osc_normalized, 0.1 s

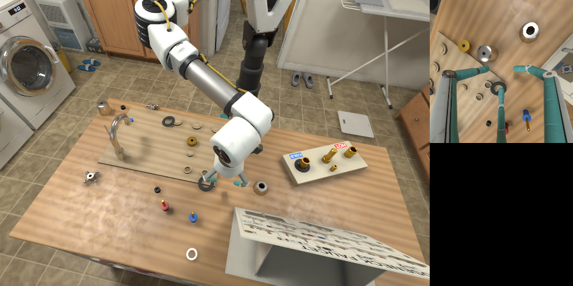R 577 -369 71, -22 12 -97, 87 -41 -25, 65, tips 0 -39 199, 34 20 199, -34 19 199. Base. Camera 864 -537 698, -54 23 -81, 32 95 5

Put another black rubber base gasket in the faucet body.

[-0.012, -0.086, -0.010, 0.005, 0.016, -0.037, 0.25, 0.000, 0.000, 0.000, 0.000, 0.000, 0.000, 0.000, 0.000, 0.000, 0.000, 0.000, 0.000]
